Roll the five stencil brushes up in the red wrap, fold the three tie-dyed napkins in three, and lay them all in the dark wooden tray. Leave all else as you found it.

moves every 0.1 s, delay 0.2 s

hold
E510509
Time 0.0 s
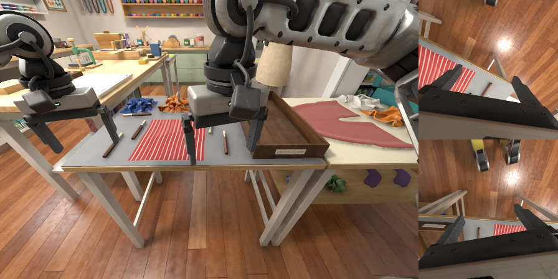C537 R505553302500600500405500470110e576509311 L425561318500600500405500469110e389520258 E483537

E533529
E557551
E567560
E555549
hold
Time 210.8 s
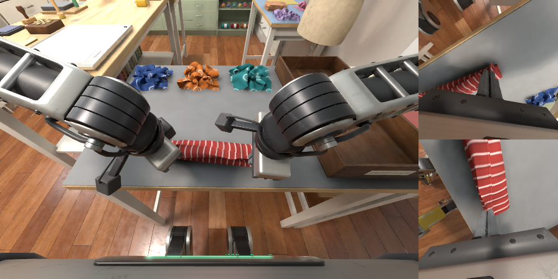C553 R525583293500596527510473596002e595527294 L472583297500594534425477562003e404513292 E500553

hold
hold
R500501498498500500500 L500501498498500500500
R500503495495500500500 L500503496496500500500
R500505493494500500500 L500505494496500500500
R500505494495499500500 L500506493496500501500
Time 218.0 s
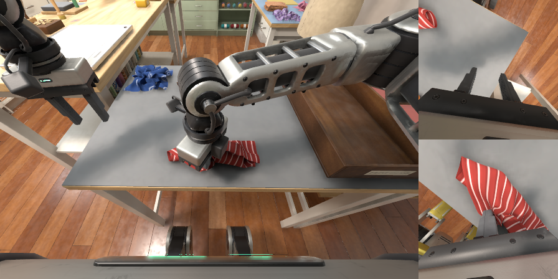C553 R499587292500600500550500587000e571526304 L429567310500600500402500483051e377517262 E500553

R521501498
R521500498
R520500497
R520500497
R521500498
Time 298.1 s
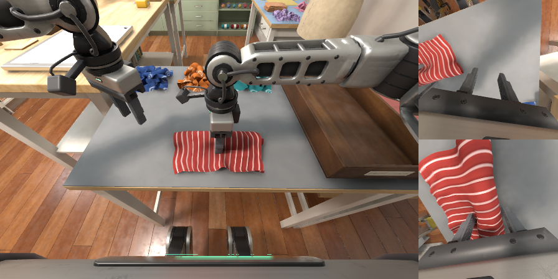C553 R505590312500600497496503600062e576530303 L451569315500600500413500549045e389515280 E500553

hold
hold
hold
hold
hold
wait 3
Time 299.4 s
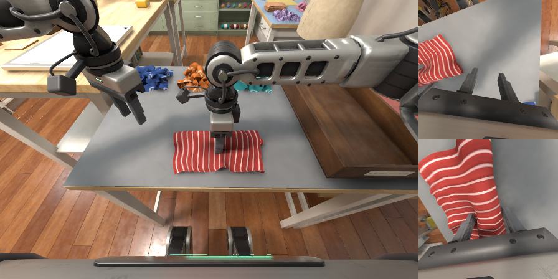C553 R505590312500600497496503600062e576530303 L451569315500600500413500549045e389515280 E500553

R500501500500500500496
hold
R500501501500500500496
hold
R500501501500500500497
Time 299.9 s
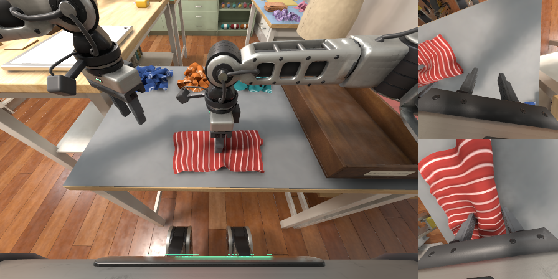C553 R505590312500600497496503600055e576530303 L451569315500600500413500549045e389515280 E500553

hold
hold
R500501501500500500496
hold
R500501500501500500496
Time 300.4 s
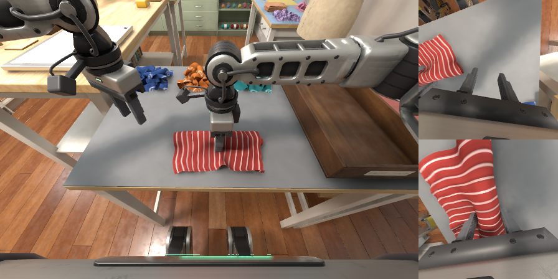C553 R505590312500600496496504600048e576530303 L451569315500600500413500549045e389515280 E500553

hold
R500501500500500500496
hold
R500501500500500500496
hold
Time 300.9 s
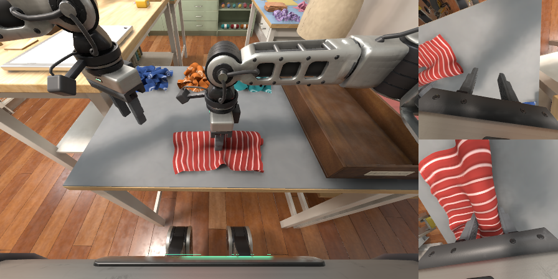C553 R505590312500600497496503600042e576530303 L451569315500600500413500549045e389515280 E500553

R500501500500500500496
hold
R500501500500500500496
R500501500500500500496
hold
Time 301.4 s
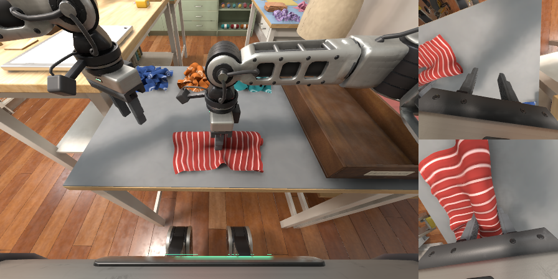C553 R505590312500600497496503600038e576530303 L451569315500600500413500549045e389515280 E500553

R500501500500500500496
hold
hold
R499500501
R499499501
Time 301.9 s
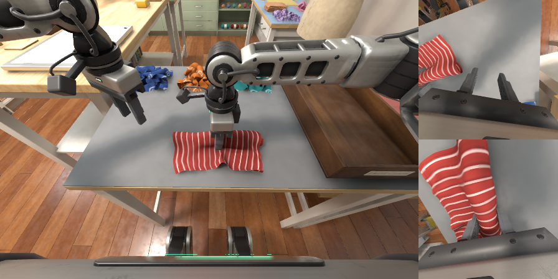C553 R505590312500600497496503600037e576530303 L451569315500600500413500549045e389515280 E500553

R500497500
R500496500500500500505
R500496500
R500496500501500500505
R500495500
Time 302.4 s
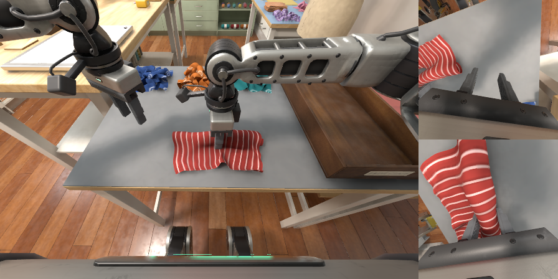C553 R505589312500600496496504600033e576529303 L451569315500600500413500549045e389515280 E500553

R500494501501500500505
R500493500501500500500
R500492500502500500505
R500492500502500500505
R500492500
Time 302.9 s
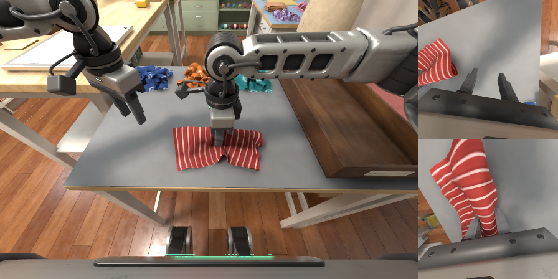C553 R505585312500600498496502600028e576527303 L451569315500600500413500549045e389515279 E500553

R500495500
hold
hold
R500500500500500500505
hold
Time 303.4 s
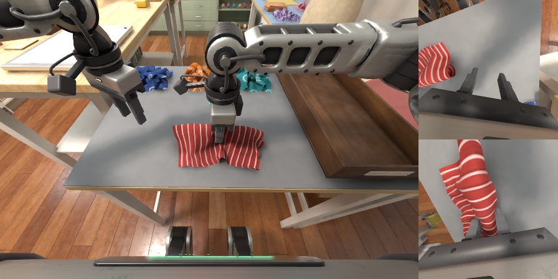C553 R505583312500600500496500600027e577526303 L451569315500600500413500549045e389515279 E500553

hold
hold
hold
hold
hold
hold
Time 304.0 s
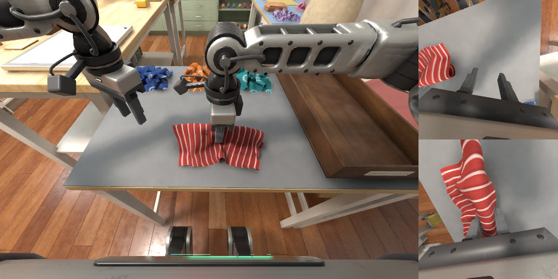C553 R505583312500600500496500600026e577526303 L451569315500600500413500549045e389515279 E500553

hold
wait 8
R501492500500499500500
R502484500500498500500
R503479501500498500500
R503476501500498499500
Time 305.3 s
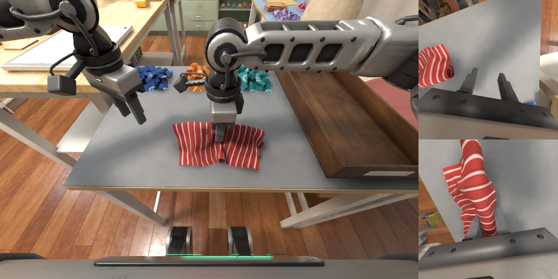C553 R505580312500600500495500600026e577524302 L451569315500600500413500549045e389515280 E500553

R503475501500498499500
R504475501500497500500
R509475501500493500500
R513474502500489500500
R518475503500487500500
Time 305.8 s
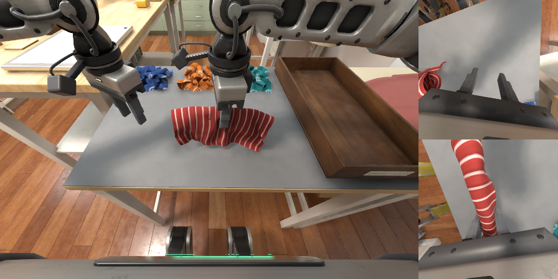C553 R508566313500600500487500599026e579518301 L451569315500600500413500549045e389515279 E500553

R522476504500487500500
R525479504500487500500
R528482505500487499500
R531486505500486499500e523494486
R534489506500484500500e525490482
